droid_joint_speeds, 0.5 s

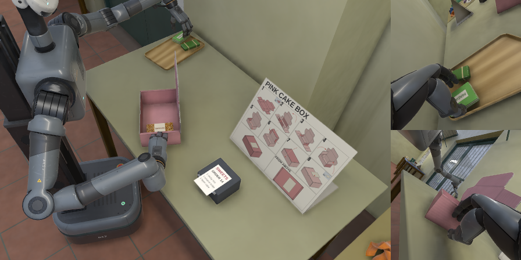R joints -23 51 10 125 122 -66 -75, 372 -206 48, 14 60 -79, 18 77 62, 29, tips 17 24 123, 26 70 124, 6 70 125, -15 71 121. L joints 31 55 3 59 80 -86 -64, 586 531 52, 0 0 -100, -66 75 0, 56, tips 17 -11 124, 27 -83 125, 6 -83 124, -16 -83 121. Torso joints 580. Base. Camera 366 -1006 1107, 12 62 -77, 98 -19 0

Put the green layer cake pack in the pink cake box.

[0.00, 0.00, 0.00, 0.00, 0.00, 0.00, 0.00, 0.69, 0.000, 0.000, 0.000, 0.000, 0.000, 0.000, 0.000, 0.000, 0.000, 0.000, 0.000, 0.000, 0.03, -0.06, -0.04, -0.11, -0.03, 0.07, -0.08, 0.41, 0.000, 0.000, 0.000, 0.000, 0.000, 0.000, 0.000, 0.000, 0.000, 0.000, 0.000, 0.000, 0.000, 0.000, 0.000, 0.000]
